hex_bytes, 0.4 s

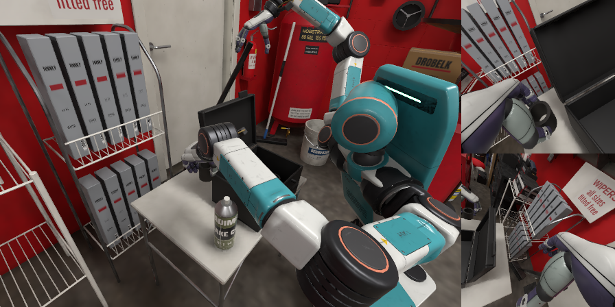R 91 135 949, 0 100 0, -99 0 -12, 93, tips 15 -10 122, 21 103 119, 4 105 123, -13 105 119, -28 101 98. L -57 419 557, 13 96 25, 74 7 -67, 39, tips 15 -16 122, 20 -72 123, 4 -70 123, -12 -65 120, -27 -66 107. Camera 1237, 3 55 84, 100 -5 0

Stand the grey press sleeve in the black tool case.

800800800800800800000800800800800800800800800800800800800800800800C6297B9087CF80E882BCA800800800800800800800800800800800800800800800
